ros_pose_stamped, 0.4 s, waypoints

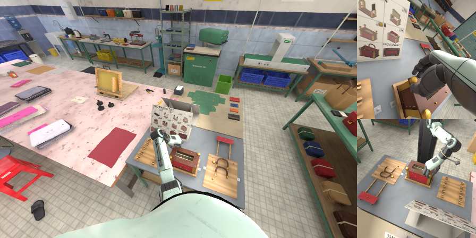R 576 264 158, -1 0 -100, 71 -70 0, 29, tips 18 32 148, 31 80 150, 8 81 150, -13 49 78. Base. Head 23 46. Camera 104 31 1011, 64 27 -72, 39 -92 0
pose: {position: {x: 0.5755, y: 0.2640, z: 0.1578}, orientation: {x: 0.923, y: 0.386, z: -0.004, w: 0.001}}
gripper: {position: 0.0292}
thumb: {thumb_x: 0.0183, thumb_y: 0.0322, thumb_z: 0.1482}
index: {index_x: 0.0311, index_y: 0.0798, index_z: 0.1498}
middle: {middle_x: 0.0081, middle_y: 0.0812, middle_z: 0.1501}
ring: {ring_x: -0.0133, ring_y: 0.0491, ring_z: 0.0776}
base: {forward: 0.0000, left: 0.0000, turn_left: 0.000}
head: {pan: 0.401, tilt: 0.798}

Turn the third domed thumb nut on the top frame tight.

pose: {position: {x: 0.5770, y: 0.2650, z: 0.1570}, orientation: {x: 0.912, y: 0.409, z: 0.000, w: -0.001}}
gripper: {position: 0.0288}
thumb: {thumb_x: 0.0187, thumb_y: 0.0320, thumb_z: 0.1483}
index: {index_x: 0.0310, index_y: 0.0794, index_z: 0.1498}
middle: {middle_x: 0.0081, middle_y: 0.0814, middle_z: 0.1494}
ring: {ring_x: -0.0133, ring_y: 0.0485, ring_z: 0.0790}
base: {forward: -0.0009, left: 0.0000, turn_left: 0.000}
head: {pan: 0.392, tilt: 0.798}
